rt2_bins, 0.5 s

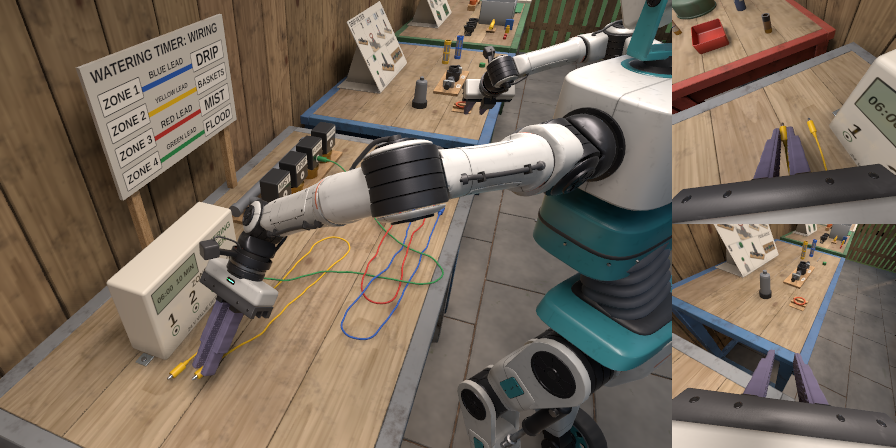R 603 -201 145, 61 -41 -68, -56 -83 0, 35. L 222 778 51, -20 60 -78, 95 31 0, 12. Base. Camera -302 843 691, 69 -42 -59, -53 -85 -1

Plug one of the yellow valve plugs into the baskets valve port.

0 128 128 128 128 128 128 186 139 115 148 128 128 104 255 128 128 128
